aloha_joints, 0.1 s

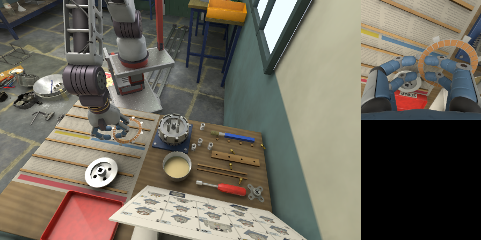R joints 23 34 100 3 48 -100, 803 -213 93, -3 5 -100, 27 96 4, 15, tips 19 -16 130, 18 15 130, -18 15 130, -18 -16 131. Torso joints 391. Camera 1223 -175 626, -56 31 -77, 43 90 5
[0.408, 0.598, 1.750, 0.045, 0.839, -1.737, 0.12, 0.019, -0.016, 0.130, 0.018, 0.015, 0.130, -0.018, 0.015, 0.130, -0.018, -0.016, 0.131, 0.391]

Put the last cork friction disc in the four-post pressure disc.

[0.336, 0.582, 1.752, 0.067, 0.866, -1.767, 0.00, 0.019, -0.011, 0.127, 0.018, 0.007, 0.126, -0.018, 0.006, 0.126, -0.018, -0.005, 0.125, 0.391]
